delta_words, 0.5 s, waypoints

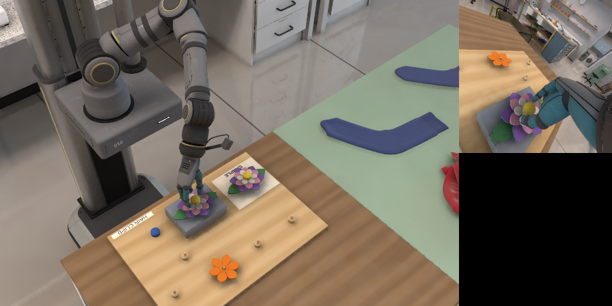R -96 1004 755, 15 98 -9, -52 0 -85, 21, tips 12 16 105, 13 63 106, 5 36 58. Base. Camera 1083, -1 74 67, 100 1 0

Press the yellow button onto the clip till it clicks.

R up 19 away 4 tipnear 18 cw 3 tipleft 6 open 2t500499500i500501500m500500504 B500500500
